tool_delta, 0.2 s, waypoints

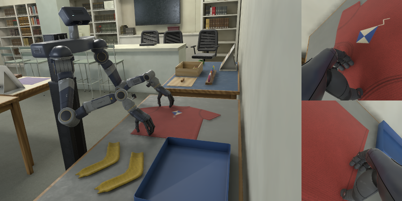R -64 579 1183, 0 100 0, 95 0 -32, 60, tips 15 9 125, 21 84 126, 4 84 125, -12 85 122, -27 87 109. L 72 579 1577, 0 100 0, -95 0 32, 60, tips 15 -10 124, 21 -84 125, 4 -85 125, -12 -85 122, -27 -86 109. Base. Camera 599, -2 32 95, 100 5 0

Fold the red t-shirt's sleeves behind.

R500500504500500500501t500500500i500500500m500500500r500500500l500499499 L500500504500500500501t500500500i500500500m500500500r500500500 B500500500
